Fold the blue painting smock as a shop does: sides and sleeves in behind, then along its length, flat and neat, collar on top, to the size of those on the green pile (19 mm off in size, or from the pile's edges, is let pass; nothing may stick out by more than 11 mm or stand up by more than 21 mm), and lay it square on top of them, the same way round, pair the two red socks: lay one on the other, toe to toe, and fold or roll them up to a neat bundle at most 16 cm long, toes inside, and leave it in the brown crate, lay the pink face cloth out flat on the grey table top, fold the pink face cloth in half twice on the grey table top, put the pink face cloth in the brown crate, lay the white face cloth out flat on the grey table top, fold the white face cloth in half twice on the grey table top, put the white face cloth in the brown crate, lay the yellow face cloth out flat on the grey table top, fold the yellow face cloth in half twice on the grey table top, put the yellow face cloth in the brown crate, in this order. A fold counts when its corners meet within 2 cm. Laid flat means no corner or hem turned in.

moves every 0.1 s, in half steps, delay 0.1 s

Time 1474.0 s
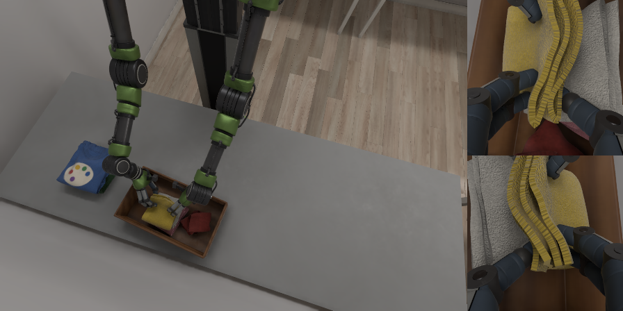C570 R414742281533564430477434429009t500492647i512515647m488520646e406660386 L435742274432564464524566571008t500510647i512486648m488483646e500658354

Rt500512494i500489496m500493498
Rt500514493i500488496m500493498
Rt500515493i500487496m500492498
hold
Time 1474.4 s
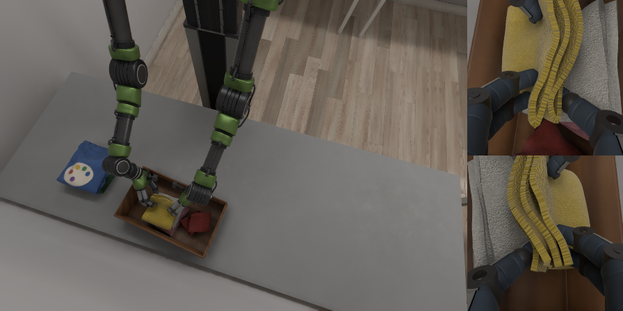C570 R414742282533564431477434428008t500492647i512515647m488519646e406660386 L435742275432564464524566572008t500510647i512486648m488483646e500658354

R500498500t500511494i500490496m500494498 Lt500494497i500506497m500503499
R500496500t500497498i500500499m500501500 L500496500t500505499i500497498m500496500
R498494498498500500500t500482499i500511499m500508500 L500494498t500517499i500487499m500490500
R498494498t500478499i500515500m500511501 L501494496498500502500t500520499i500484499m500488500
R498494498t500478499i500516500m500511501 L501494496t500519499i500485499m500490500
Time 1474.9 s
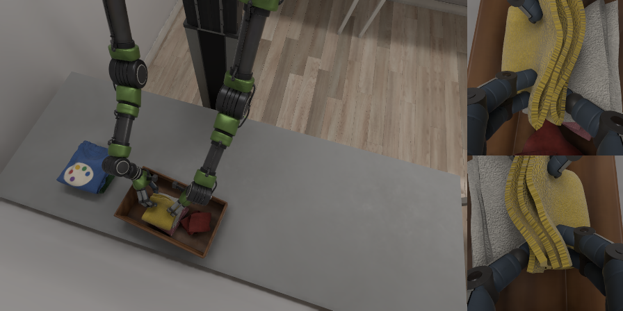C570 R413742281533564431477434428015t500487646i512517647m488521646e406660386 L435742274432564464524566572016t500515646i512483647m488480646e500658354

R498494498498500502500t500488499i500509500m500506500 L500494498t500509499i500492499
R498492498t500496500i500503500m500502500 L498494498498500500500t500503500i500497500
R498492498t500501500 L499494496
R498494498 L499494496
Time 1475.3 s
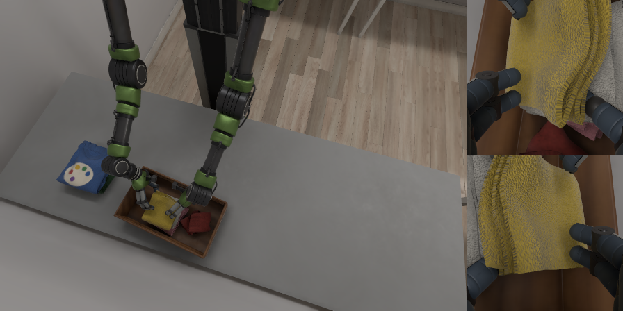C570 R413741280532563430477433429046t500467645i512531647m488530647e406660386 L435741273432563463523567571045t500532645i512470646m488470646e500657354

R499494496498500500500 L501494496498500502500
R499494496 L500492498
R498494498 L500492498
R498494498498500502500 L500492498
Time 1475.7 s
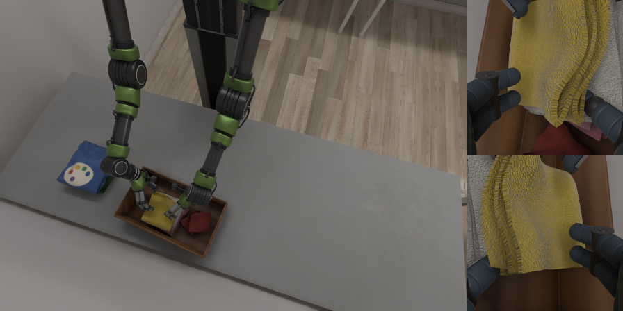C570 R413740279532563429477433430045t500468645i512530647m488530647e405660385 L435740272431562463523567570045t500532646i512470647m488470646e500657353

R498494498 L501494496498500500500
R498494498
L500496500
hold
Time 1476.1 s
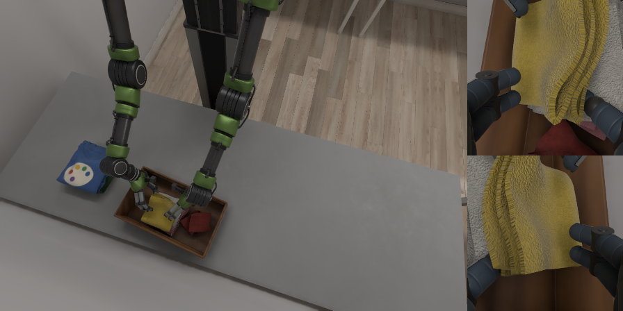C570 R412739279532562429477432430045t500468645i512530647m488530647e405660385 L435739271431562462523568570045t500532646i512470647m488470646e500657353

hold
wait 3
R501498504
hold
hold
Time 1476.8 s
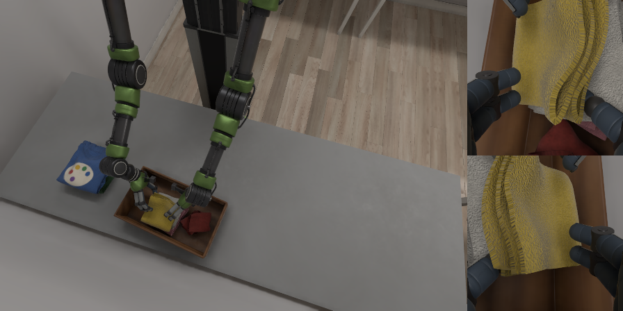C570 R412739279532562429477432430045t500468645i512530647m488530647e405660385 L435739271431562462523568569045t500532646i512470647m488470646e500657353

hold
R501496504 L504498503
R501498508 L507498505500502500500
R502498511 L511498506
R502498511 L511498506500504500500
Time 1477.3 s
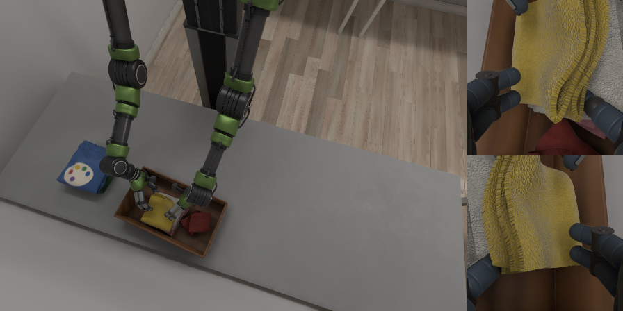C570 R412739279532562429477432430045t500468645i512530647m488530647e405660386 L435739272431562463524568569045t500532646i512470647m488470646e500657353

R502498511 L511498506
R500500510 L511498506
R500500510 L511498506500502500500
R500498510 L511498506500504500500
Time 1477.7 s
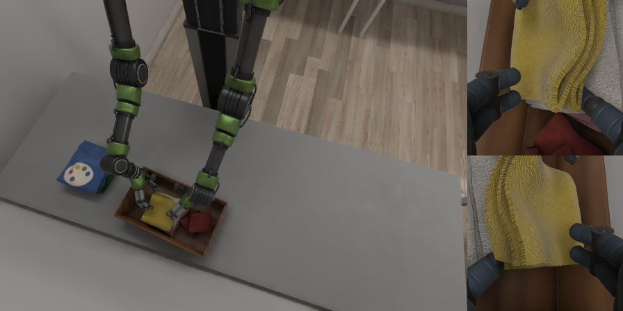C570 R412739281532562429477432430045t500468645i512530647m488530647e406661388 L437739272431562464525568569045t500532646i512470647m488470646e501658354

R502498511 L511498506
R502498511 L511498506
R502498511 L511498506500502502500
R500498510 L509498506
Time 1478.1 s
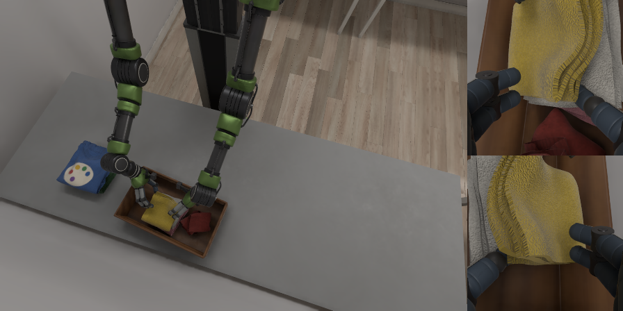C570 R412739282532562429477432430045t500468645i512530647m488530647e406662389 L439739273430562465526568569045t500532646i512470647m488470646e502659355

L507498505500502500500
hold
hold
hold
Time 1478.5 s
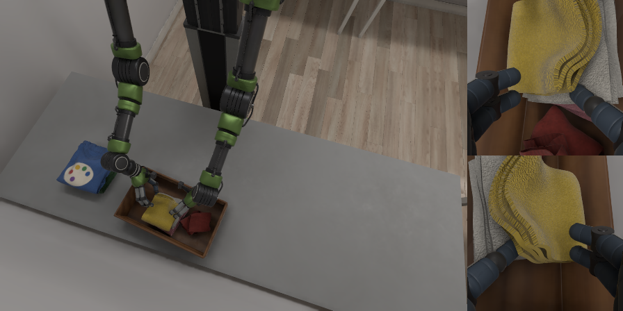C570 R412739283532562429477432430045t500468645i512530647m488530647e406662391 L440739273430562466527568568045t500532646i512470647m488470646e503659356

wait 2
R501498506 L504498503500502500500
R500498510 L507498505500504500500
R500500512 L510498504500504500500
R500498512502500498500 L511498504502504500500
R500498512 L511496504502504498500
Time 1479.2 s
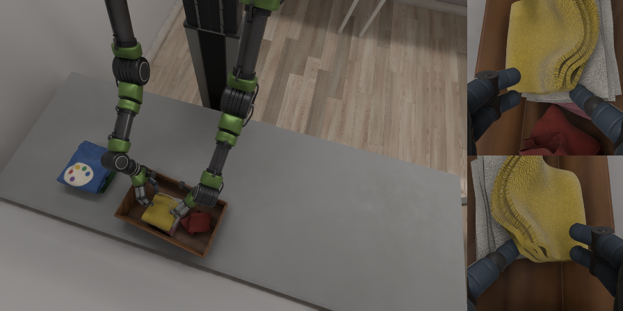C570 R412739284532562429477432430045t500468645i512530647m488530647e406663392 L441739274429562467528568568045t500532646i512470647m488470646e504659355

R500498512 L511496504502506498500
R500500512 L510498504
R500500512502500500500 L510498504500504500500
R500498512 L509498506500504500500
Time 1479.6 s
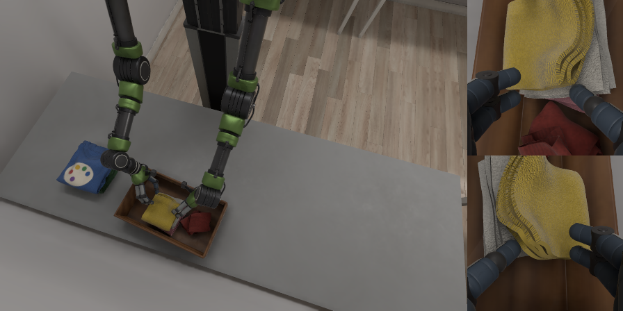C570 R412739286533563430477433429045t500468645i512530647m488530647e406664393 L443739274428563470530567568045t500532646i512470647m488470646e504659355

R500498512 L509496506502506498500
R500498514502500498500 L510496504502506498500
R500498512 L510496504
L508498503
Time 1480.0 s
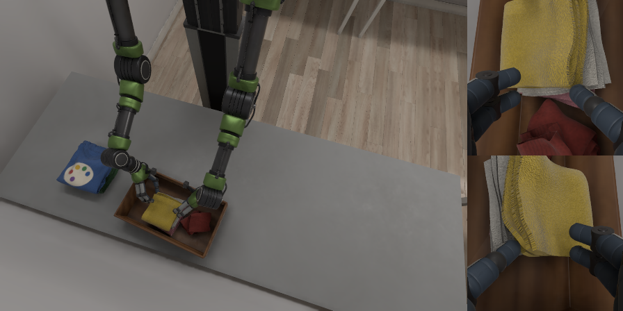C570 R412739288533564430477434429045t500468645i512530647m488530647e406664395 L444739275428564473533566568045t500532646i512470647m488470646e505658354

L504498503500502500500
hold
hold
hold
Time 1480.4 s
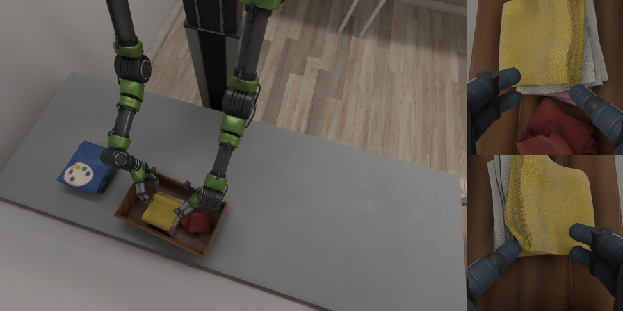C570 R412739289533564431476435428045t500468645i512530647m488530647e406664395 L445739275428564474534566567045t500532646i512470647m488470646e505658354

R499500504
R497500508500498500500
R496500510 L502498502
R497498508502498500500
R497498508502498500500
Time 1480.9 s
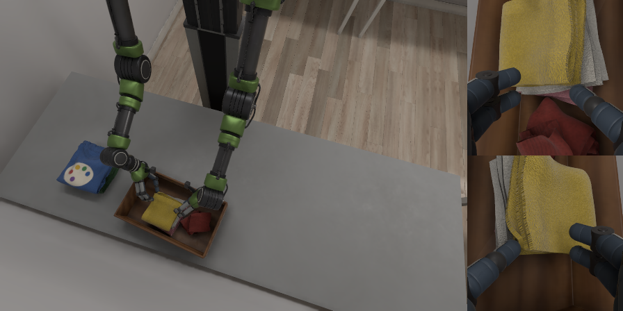C570 R412740289533564431477435428045t500468645i512530647m488530647e406665396 L445739275428564474534566567045t500532646i512470647m488470646e505658354

R495498507
R495500507500496498500
R497500508
hold
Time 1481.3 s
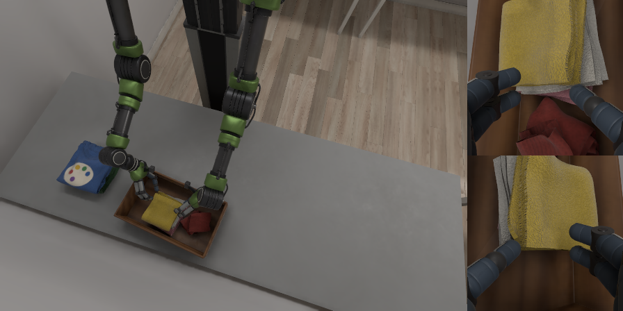C570 R411740291535565432478435427045t500468645i512530647m488530647e406665396 L445739275428564474534566567045t500532646i512470647m488470646e505658354

R499498504502500500500
hold
hold
hold
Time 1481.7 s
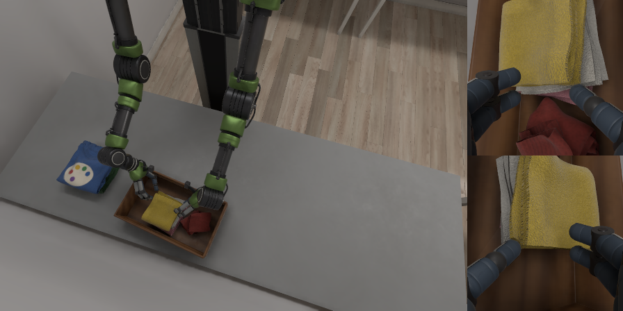C570 R410740291535565433478436426045t500468645i512530647m488530647e406664396 L445739275428564474534566567045t500532646i512470647m488470646e505658354

R497498504 L502496500
R491498505 L504496501502500500500
R487496506 L506494499
R486496508 L506494499502500498500
R486496508 L506494499
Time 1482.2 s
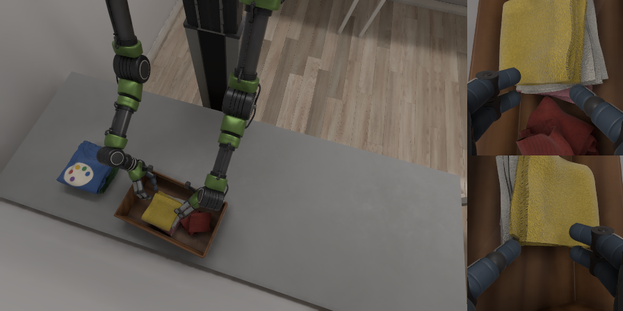C570 R409740291535565433478436426045t500468645i512530647m488530647e405664396 L446739275428564474534565568045t500532646i512470647m488470646e505658353

R489496506 L506494499
R491492503 L504492499502498498500
R496486501502500500500 L502488500
R498482500 L500484500504498499500
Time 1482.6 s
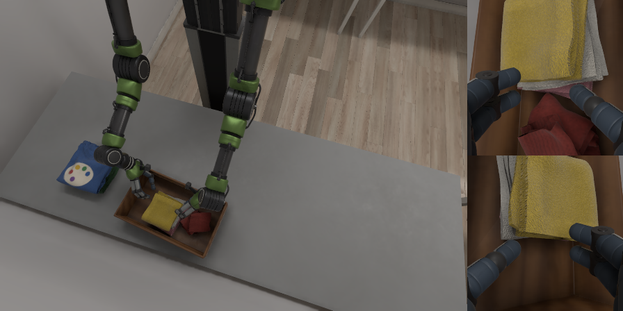C570 R407739292535565433478436426045t500468645i512530647m488530647e405665396 L447738274428565475534564569045t500532646i512470647m488470646e505658353

R498480500504500499500 L500484502
R498482500 L500482500504500499500
R498482498504500499500 L500484502
R498482498 L500484500502498498500
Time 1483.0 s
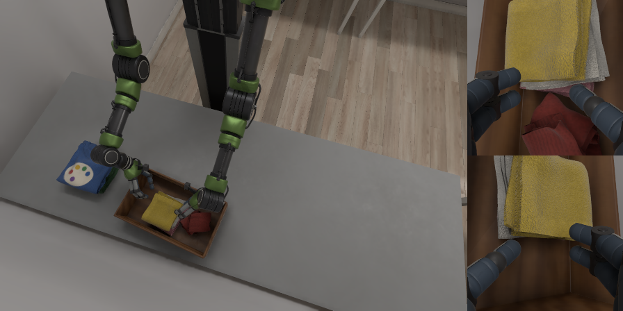C570 R406736292536567435478438425045t500468645i512530647m488530647e404664396 L447735274429566476534562571045t500532646i512470647m488470646e505658353

R498480500504500499500 L500484502502498498500
R498482500 L500484500504498499500
R498482500504500499500 L500484500504498499500
R498482500 L500484500504498499500
